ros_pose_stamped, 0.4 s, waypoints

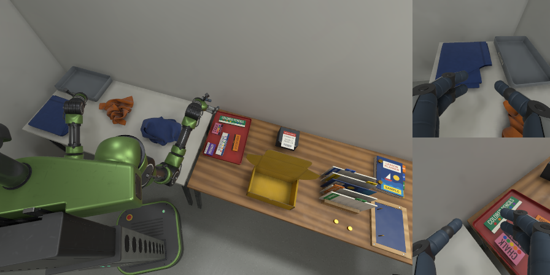R 583 -603 181, 32 -73 -60, -92 -40 0, 58, tips 0 -38 145, 12 37 146, -12 37 146. L 721 219 237, 53 63 -58, 77 -64 0, 40, tips 0 29 145, 12 -28 147, -12 -28 147. Base. Camera -215 -432 1228, 48 -8 -87, -17 -98 -1
right_pose: {position: {x: 0.5832, y: -0.6032, z: 0.1813}, orientation: {x: 0.749, y: -0.490, z: 0.374, w: 0.244}}
right_gripper: {position: 0.0582}
right_thumb: {thumb_x: 0.0000, thumb_y: -0.0383, thumb_z: 0.1454}
right_index: {index_x: 0.0115, index_y: 0.0370, index_z: 0.1464}
right_middle: {middle_x: -0.0115, middle_y: 0.0370, middle_z: 0.1464}
left_pose: {position: {x: 0.7211, y: 0.2194, z: 0.2369}, orientation: {x: -0.805, y: -0.375, z: -0.417, w: 0.194}}
left_gripper: {position: 0.0404}
left_thumb: {thumb_x: 0.0000, thumb_y: 0.0292, thumb_z: 0.1455}
left_index: {index_x: 0.0115, index_y: -0.0283, index_z: 0.1468}
left_middle: {middle_x: -0.0115, middle_y: -0.0283, middle_z: 0.1468}
base: {forward: 0.0000, left: 0.0000, turn_left: 0.000}

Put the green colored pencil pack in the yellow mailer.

right_pose: {position: {x: 0.5607, y: -0.6864, z: 0.1051}, orientation: {x: 0.638, y: -0.681, z: 0.219, w: 0.284}}
right_thumb: {thumb_x: 0.0000, thumb_y: -0.0384, thumb_z: 0.1461}
right_index: {index_x: 0.0115, index_y: 0.0372, index_z: 0.1464}
right_middle: {middle_x: -0.0115, middle_y: 0.0372, middle_z: 0.1464}
left_pose: {position: {x: 0.7211, y: 0.2195, z: 0.2367}, orientation: {x: -0.805, y: -0.375, z: -0.417, w: 0.194}}
left_gripper: {position: 0.0402}
left_thumb: {thumb_x: 0.0000, thumb_y: 0.0294, thumb_z: 0.1455}
left_index: {index_x: 0.0115, index_y: -0.0282, index_z: 0.1462}
left_middle: {middle_x: -0.0115, middle_y: -0.0282, middle_z: 0.1462}
base: {forward: 0.0000, left: 0.0001, turn_left: 0.000}
